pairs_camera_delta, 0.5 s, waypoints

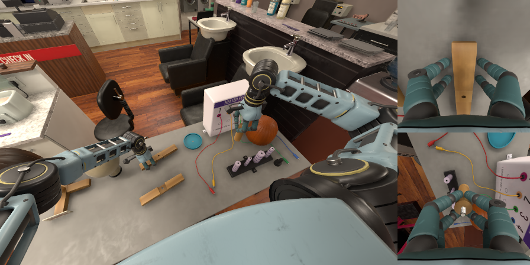R 175 -21 535, 0 60 80, -21 -78 59, 1, tips 19 -8 130, 19 9 129, -19 8 129, -19 -9 130. L -277 165 740, 0 59 80, -59 -65 48, 46, tips 19 31 131, 19 -31 131, -19 -31 131, -19 31 131. Base. Camera 709, 0 -60 -80

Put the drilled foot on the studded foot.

R: position x=+0 y=+0 z=+0 rotation rx=+0.1 ry=+0.0 rz=+0.0 grip=-1 thumb thumb_x=-1 thumb_y=+5 thumb_z=-2 index index_x=+0 index_y=-11 index_z=-5 middle middle_x=+0 middle_y=-11 middle_z=-5 ring ring_x=+0 ring_y=+11 ring_z=-5 | L: position x=+0 y=+0 z=+0 grip=-18 thumb thumb_x=+0 thumb_y=-10 thumb_z=+0 index index_x=+0 index_y=+9 index_z=+0 middle middle_x=+0 middle_y=+9 middle_z=+0 ring ring_x=+0 ring_y=-9 ring_z=+0 | base forward=+0 left=+0 turn_left=+0.0
